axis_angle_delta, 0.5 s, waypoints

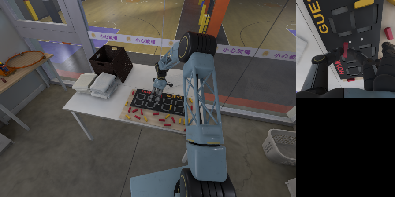R 828 -76 84, 0 0 -100, -76 65 0, 9, tips 0 -17 176, 30 110 168, 0 15 178, -30 110 168. Camera 18 188 928, 67 -13 -73, -19 -98 0

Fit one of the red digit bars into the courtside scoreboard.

position: 4.9 4.4 -1.7; rotation: 0.00 -0.01 1.00 14.4; gripper: 0.0; thumb: 0.0 0.4 -0.1; index: 0.0 0.0 0.0; middle: 0.0 -0.6 -0.2; ring: 0.0 0.0 0.0
